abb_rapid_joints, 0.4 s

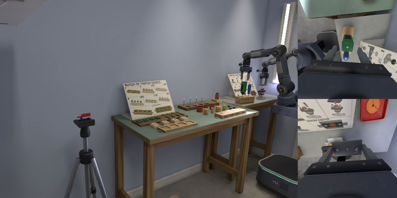R joints -22 28 -13 93 -16 64 17, 474 -163 157, 0 -1 -100, 2 -100 1, 91. L joints -7 8 -6 93 -19 80 -95, 417 285 254, 0 0 -100, 99 -16 0, 67. Torso joints 515. Base. Camera -902 2296 548, 81 -54 -23, -55 -84 2
T_ROB_R: MoveAbsJ [-22.2,27.7,-12.8,93.5,-15.7,64.1,17.0], vmax, fine, tool0;
T_ROB_R: g_MoveTo 91.4;
T_ROB_L: MoveAbsJ [-7.2,8.5,-6.1,92.6,-19.5,80.1,-94.5], vmax, fine, tool0;
T_ROB_L: g_MoveTo 66.6;
Set_torso [514.9];
Set_base [0.0,0.0,0.0];

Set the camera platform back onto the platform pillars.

T_ROB_R: MoveAbsJ [-30.3,28.6,-10.3,91.9,-15.0,67.7,26.0], vmax, fine, tool0;
T_ROB_R: g_MoveTo 79.8;
Set_base [0.1,-0.1,0.0];
